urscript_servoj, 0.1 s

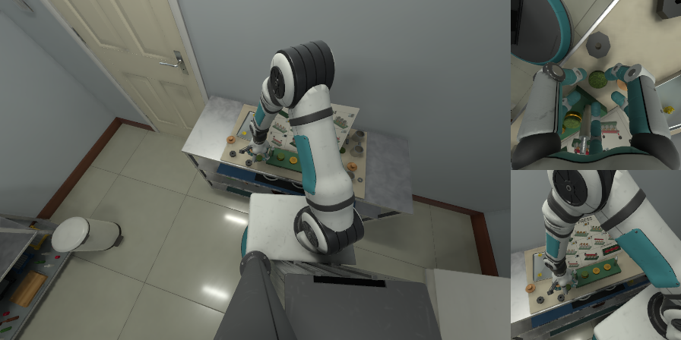R joints -26 44 115 0 21 47, 468 201 75, 0 0 -100, 93 -36 0, 56, tips 0 -37 147, 34 -11 147, 21 29 146, -21 29 147, -34 -11 146. Torso joints 797. Base. Camera 2 192 919, 40 2 -92, 6 -100 0
servoj([-0.4559, 0.7656, 2.0136, -0.0038, 0.3601, 0.8249])
rq_move(165)
set_thumb([0.000, -0.037, 0.147])
set_index([0.034, -0.011, 0.147])
set_middle([0.021, 0.029, 0.146])
set_ring([-0.021, 0.029, 0.147])
set_little([-0.034, -0.011, 0.146])
set_torso([0.797])
set_base([0.000, 0.000, 0.0000])

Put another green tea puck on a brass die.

servoj([-0.4566, 0.7814, 2.0085, -0.0031, 0.3469, 0.8246])
rq_move(164)
set_little([-0.034, -0.012, 0.146])
